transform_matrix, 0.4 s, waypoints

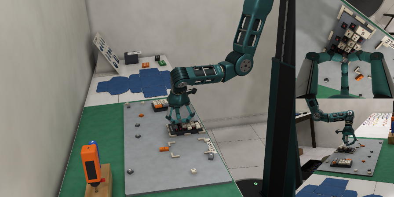R 428 -39 57, 0 0 -100, 17 99 0, 17, tips 0 -16 136, 15 9 136, -14 8 137. Base. Camera 787 1029 663, -19 -90 -39, -96 25 -9
matrix: -0.985 0.170 -0.002 0.428 0.170 0.985 0.002 -0.039 0.002 0.002 -1.000 0.057; gripper: 0.017; thumb: 0.000 -0.016 0.136; index: 0.015 0.009 0.136; middle: -0.014 0.008 0.137
base: 0.000 0.000 0.000

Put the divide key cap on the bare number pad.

matrix: -0.985 0.172 -0.001 0.429 0.172 0.985 0.001 -0.039 0.001 0.001 -1.000 0.049; gripper: 0.002; thumb: 0.000 -0.013 0.134; index: 0.008 0.005 0.131; middle: -0.007 0.004 0.132
